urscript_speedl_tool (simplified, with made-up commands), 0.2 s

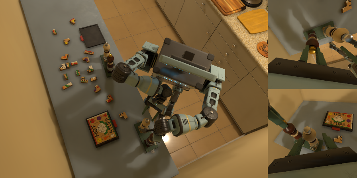R 230 1298 436, -45 64 -62, -81 -1 58, 67. L 264 1283 303, 0 100 0, 17 0 98, 24. Base. Camera 1514, 9 90 44, 99 -10 0

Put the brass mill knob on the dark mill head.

right: speedl(in_tool([0.000, 0.000, 0.000, 0.00, 0.00, 0.00]), a=5)
right: rq_move(99)
left: speedl(in_tool([0.000, 0.000, 0.000, 0.01, 0.00, 2.22]), a=5)
left: rq_move(228)
set_base([0.000, 0.000, 0.00])
